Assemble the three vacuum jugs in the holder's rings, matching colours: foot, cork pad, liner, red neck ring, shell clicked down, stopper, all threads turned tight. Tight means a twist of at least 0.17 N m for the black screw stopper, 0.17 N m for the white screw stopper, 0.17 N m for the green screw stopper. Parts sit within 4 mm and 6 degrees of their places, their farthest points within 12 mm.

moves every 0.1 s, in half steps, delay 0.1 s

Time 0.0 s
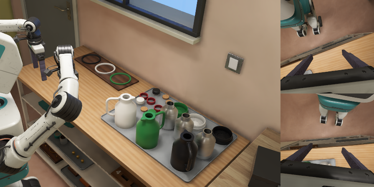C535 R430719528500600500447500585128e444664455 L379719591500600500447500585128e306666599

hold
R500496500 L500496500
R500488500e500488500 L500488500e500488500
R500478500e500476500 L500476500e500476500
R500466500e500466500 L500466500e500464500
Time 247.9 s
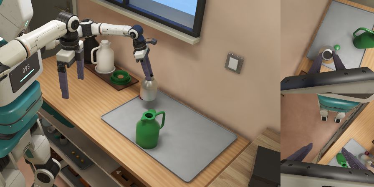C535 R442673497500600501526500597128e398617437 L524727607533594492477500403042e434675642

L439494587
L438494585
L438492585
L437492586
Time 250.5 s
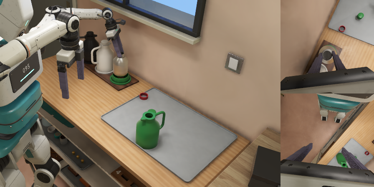C535 R442673497500600500526500597128e398617437 L481732675532594493478500403042e387666661

L498522499
L498518499
L500510500
hold
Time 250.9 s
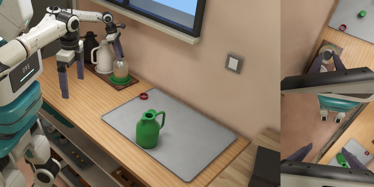C535 R442673497500600500526500597128e398617437 L481737675533594493478500403042e387666661

hold
L498508499499502502519
hold
hold
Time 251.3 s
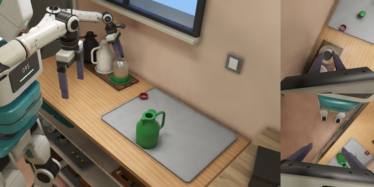C535 R442673497500600500526500597128e398617437 L481737675533594492477500403042e387666661

hold
L500502500500500500500
hold
hold
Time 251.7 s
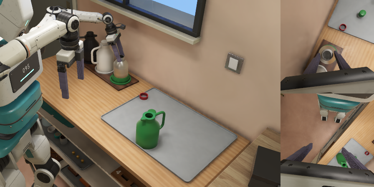C535 R442673497500600500526500597128e398617437 L481738675532594492477500403061e387666661

L500488500
L502472501
L503456497
L508450488499502502500
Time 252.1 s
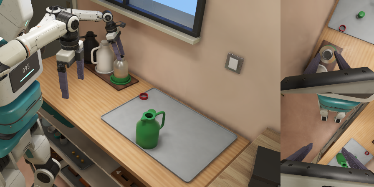C535 R442673497500600500526500597128e398617437 L481734675532594492477500403061e387666661

L523460470501506503500
L538478456503510505500
L542500451501510504500
L539518452501510504506
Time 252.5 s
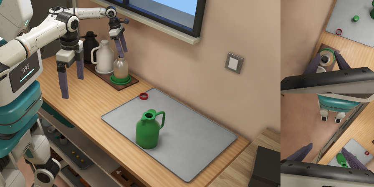C535 R442673497500600500526500597128e398617437 L486726669530595492473500404061e392667661

L543538447503512505500
L550554439503514505500
L556562434502514507500
L556562434502514507500
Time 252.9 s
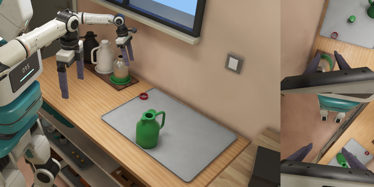C535 R442673497500600500526500597128e398617437 L497736655525596490463500407066e403670659

L557562433503514505500
L556562434503514503500
L557564433503516505500e573522459
L553564436504514506500
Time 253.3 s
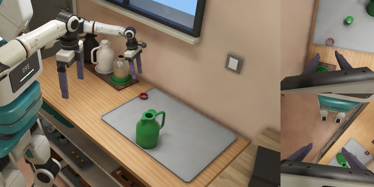C535 R442673497500600500526500597128e398617437 L507748642520597490455500411067e419676652

L549556443503512503500
L537554453503510503500
L523544474502506501500
L510534491
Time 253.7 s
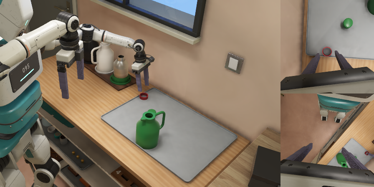C535 R442673497500600500526500597128e398617437 L517761629515598490446500416067e433681641

L502518501
hold
L500498500500500500500
hold
L500502500
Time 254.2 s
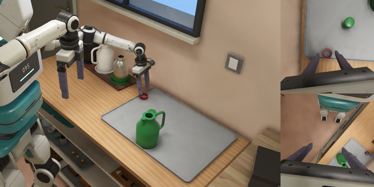C535 R442673497500600500526500597128e398617437 L518765628515598490445500416067e435683639

L501512503
L501524503
L501536503
L499544502
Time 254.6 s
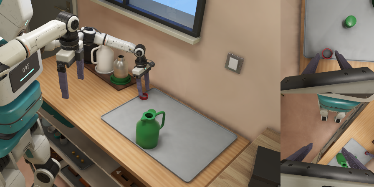C535 R442673497500600500526500597128e398617437 L519769629515598490445500416067e435684639

L499536502
L500526500
hold
L500504500
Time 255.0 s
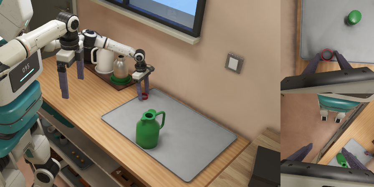C535 R442673497500600500526500597128e398617437 L519776629515598490445500416067e437688637

hold
L499500502500500500478
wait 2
L500500500
hold
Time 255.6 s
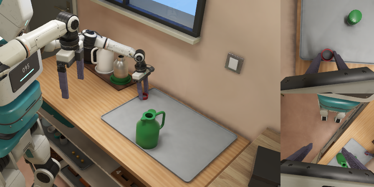C535 R442673497500600500526500597128e398617437 L519776629515598490445500416052e437688637

hold
hold
L500500500500500500490
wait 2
L500488500
L500472500
L496452505
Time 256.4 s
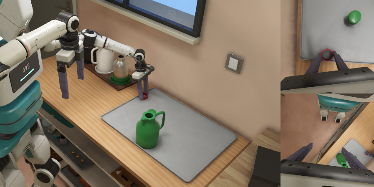C535 R442673497500600500526500597128e398617437 L519775629515598490445500416051e436687637

L489438513
L473432531
L459430545
L452428554
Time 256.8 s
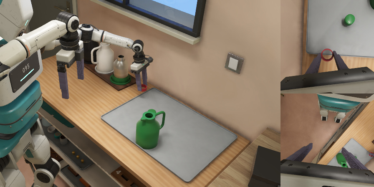C535 R442673497500600500526500597128e398617437 L516763632515598491445501416051e432682643

L452426555
L452428555
L452428555
L452428555
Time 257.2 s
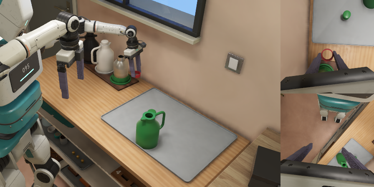C535 R442673497500600500526500597128e398617437 L504745646515598490446500416051e420675651

L451428557
L450432559
L447440562
L443454567
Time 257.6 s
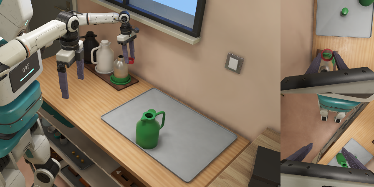C535 R442673497500600500526500597128e398617437 L495731657515598490445500416051e410671656

L441472569
L449490557
L465504541
L482516523
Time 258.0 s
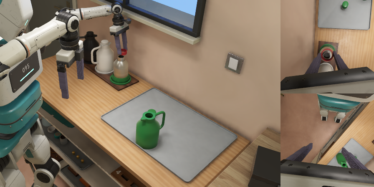C535 R442673497500600500526500597128e398617437 L483724672515598490445500416051e401669659

L493524508
L497518501
hold
hold
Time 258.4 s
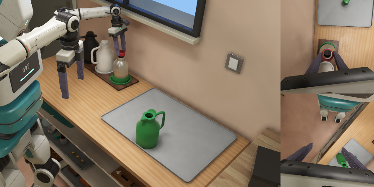C535 R442673497500600500526500597128e398617437 L481728675515598490445500416051e399668660

hold
L502502501
L502506501
L502512501
L500516500
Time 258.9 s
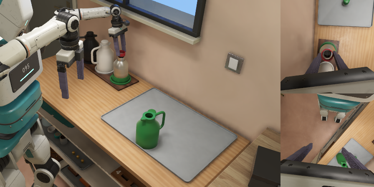C535 R442673497500600500526500597128e398617437 L481729675515598490445500416051e399668660

L500518500
L500520500
L500518500
L500514500
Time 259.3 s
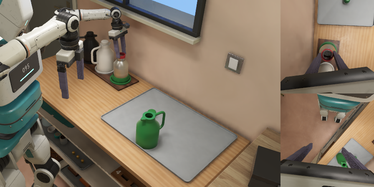C535 R442673497500600500526500597128e398617437 L481733675515598490445500416051e399669660

L500512500
hold
hold
L500518500
L500526500
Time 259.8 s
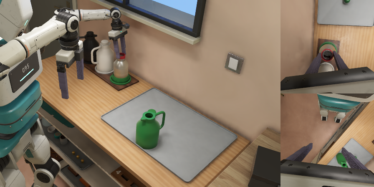C535 R442673497500600500526499597128e398617437 L481733675515598490446500416051e399668660

L500534500
L500538500
L502538501
L500534500
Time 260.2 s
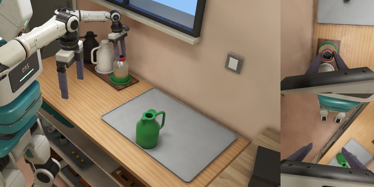C535 R442673497500600501526499597128e398617437 L481737675516598491446501416051e399669660

hold
hold
L502524501
L502518501
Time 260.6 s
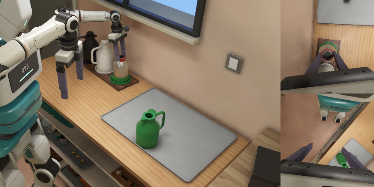C535 R442673496500600501526499597128e398617437 L481737675516598490446500416051e400669660

L500510500
L500504500
L500502500
hold
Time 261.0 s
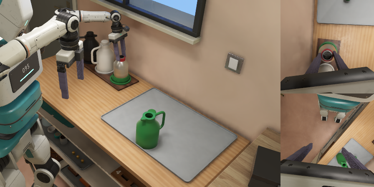C535 R442673497500600500526500597128e398617437 L481737675515598490446500416051e399669660

hold
L500502500500500500515
hold
hold
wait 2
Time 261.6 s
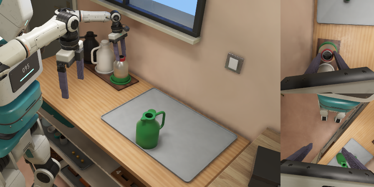C535 R442673497500600500526500597128e398617437 L481737675515598490445500416066e399669660

hold
L500494500
L500480500e499506502
L501464498
L503452491500498500500
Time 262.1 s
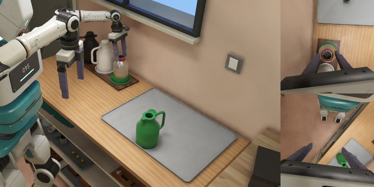C535 R442673497500600500526500597128e398617437 L481736675515598490445500416066e399669660

L511456468500494500500
L519470439498488499500
L526484416499482497514
L531490403499478497500
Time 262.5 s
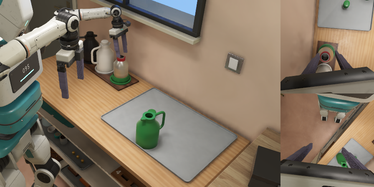C535 R442673497500600500526500597128e398617437 L483727668516598491450500414066e399669660

L532496399499478497500
L533498397497478497500
L533498397497478497500
L533496397497478495500
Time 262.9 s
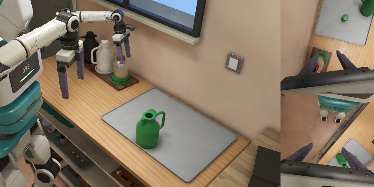C535 R442673497500600500526500597128e398617437 L490726646520598493464500407080e403670659

L533496397499478496500
L533498397499478497500e555506481
L533498397497478497500e560504478
L530498398497478495500e562504472
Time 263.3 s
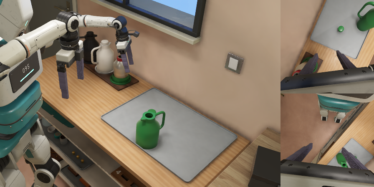C535 R442673497500600500526500597128e398617437 L496725623523597496480501402080e413672655

L530496398499478496500e569508464
L533496397499478497500e574506455
L533496397499478497500
L532496399499478496500
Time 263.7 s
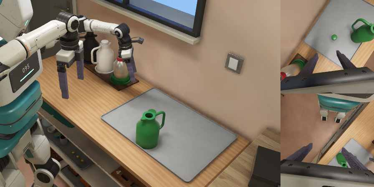C535 R442673497500600500526500597128e398617437 L502724601526597499497500400080e428673647

L532498399499478496500
L532498399499478496500
L530496398501478496500
L530496398501478496500
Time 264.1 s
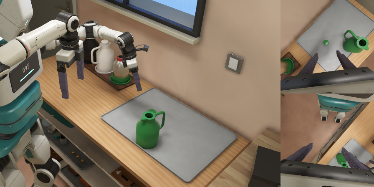C535 R442673497500600500526500597128e398617437 L509724578528596504514500401080e443674632

L532496399499478496500
L532496399499478496500
L530496398501478496500
L529498400501480496500
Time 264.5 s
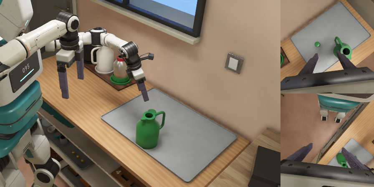C535 R442673497500600500526500597128e398617437 L515723556529595509530500405080e455673611

L528500412502482494500
L522504429499486496500
L513512454499490497500
L506524481
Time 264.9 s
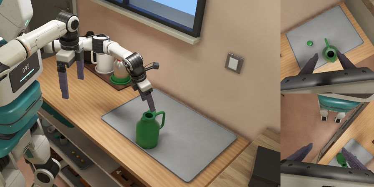C535 R442673497500600500526500597128e398617437 L520723538529595515542501409080e460672588

L504522495501500498500
L502510501
hold
hold
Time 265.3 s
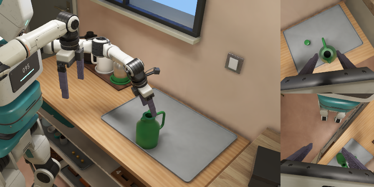C535 R442673497500600500526500597128e398617437 L521727534530594515545500411080e460673585

hold
L500516500
L501532503
L501544503
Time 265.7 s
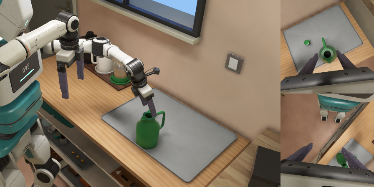C535 R442673497500600500526500597128e398617437 L521727534530594515545500411080e460674586

L501550503
L499544502
L500530500
L500514500
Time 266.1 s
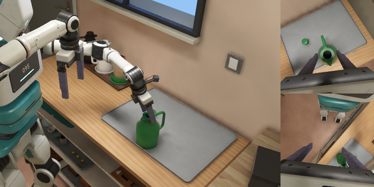C535 R442673497500600500526500597128e398617437 L521737535530594515545500411080e459679586

hold
hold
L500500500500500500473
hold
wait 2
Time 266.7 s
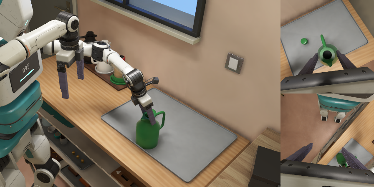C535 R442673497500600500526500597128e398617437 L521739535530594515545500411080e459680586

hold
hold
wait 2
L500486500500500500490
L499470502
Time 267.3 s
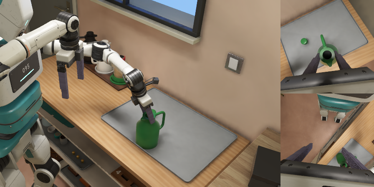C535 R442673497500600500526500597128e398617437 L521739535530594516545500411061e459680586

L497454508
L493446521500502500500
L485450550500506500500
L476462578500510500500
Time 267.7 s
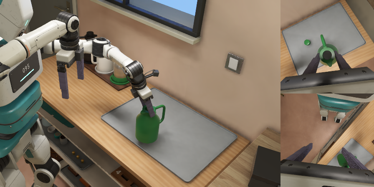C535 R442673497500600500526500597128e398617437 L521731537530594515544500410061e460676589

L472466594500512500500e477482604
L471464600500512500500e470480602
L469462599500512500500
L468462601502512501500
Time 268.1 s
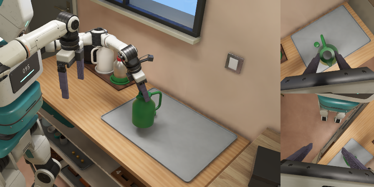C535 R442673497500600501526499597128e398618437 L515722558532594512536499407061e455673610

L468464601501512503500
L469464599499512502500
L471462600500512500500
L469462599502512501500
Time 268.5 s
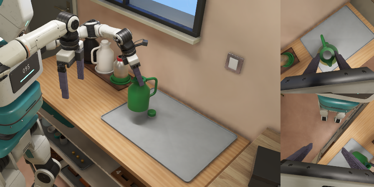C535 R442673497500600501526499597128e398618437 L508714580532594508526499404061e445671630

L469462599502512501500
L469464599500512500500
L469464599500512500500
L469462599502512501500
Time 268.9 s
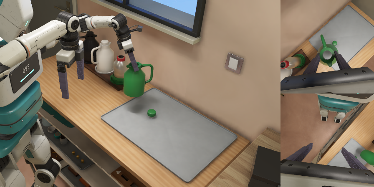C535 R442673497500600501526499597128e398618437 L503707600533594506518500402061e430669645

L469462599502512501500
L471464600500512500500
L471464600500512500500
L469464599502512501500
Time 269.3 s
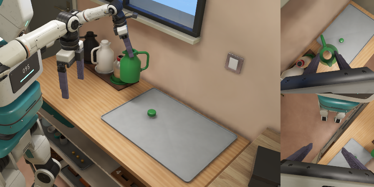C535 R442673497500600501526500597128e398618437 L496699624533594502507499400061e416669654

L469462599503512499500
L469464599501512498500
L468470601500512500500
L467476603502512501500
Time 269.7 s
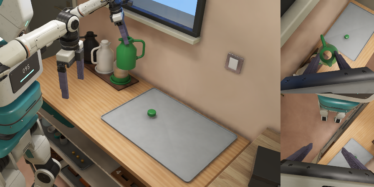C535 R442673497500600500526500597128e398617437 L490691646533594499498499400061e406669658

L470482602503512499500
L469486599501512498500
L474494582500510500500
L479504563502508501500
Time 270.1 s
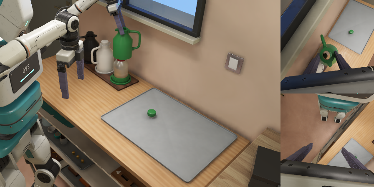C535 R442673497500600500526500597128e398617437 L484688666533594496490499401061e402669659

L491516533
L496522513
L499516502
hold
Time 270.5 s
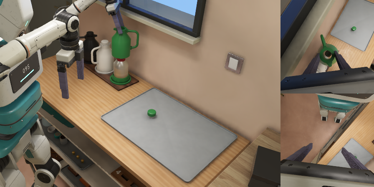C535 R442673497500600500526500597128e398617437 L481691675533594496486500401061e400669660

hold
hold
hold
L498510499
L498524499
